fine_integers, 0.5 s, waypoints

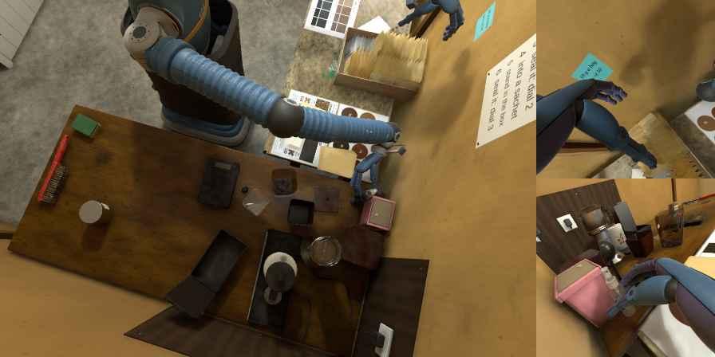R 930 -449 786, 42 -80 -42, -88 -47 0, 44, tips 15 12 144, 23 70 142, 6 71 142, -10 71 137. L 874 -13 1158, 0 0 -100, -100 0 0, 116, tips 15 27 139, 23 -111 142, 6 -111 142, -11 -112 137. Camera 600 -772 1982, -5 22 -97, 96 28 1
92968,-44901,78557,19422,-11676,12339,4379,1512,1167,14429,2274,7023,14193,590,7069,14196,-1039,7143,13742,87368,-1324,115813,-22215,22213,45,11620,1506,2677,13883,2305,-11089,14217,605,-11081,14210,-1055,-11150,13746

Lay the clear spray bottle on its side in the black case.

92908,-44706,78757,19450,-11721,12372,4243,1514,1380,14431,2293,6955,14227,589,6872,14195,-1040,6942,13744,87353,-1314,115791,-22217,22209,14,11620,1507,2677,13883,2305,-11089,14217,605,-11080,14210,-1055,-11149,13747
